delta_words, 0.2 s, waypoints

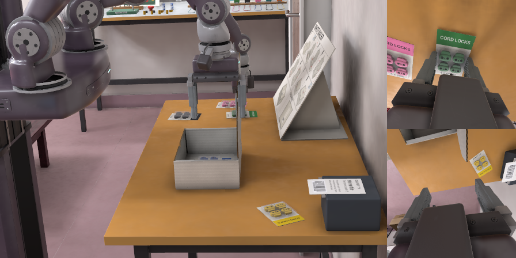R 31 423 1330, 0 100 1, 99 0 -10, 93. L 118 637 1995, 0 100 -1, -3 -1 -100, 57. Base. Camera 652, -2 33 94, 100 5 0

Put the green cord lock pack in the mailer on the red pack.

R right 0 L up 14 away 1 tipaway 0 close 3 B500500500
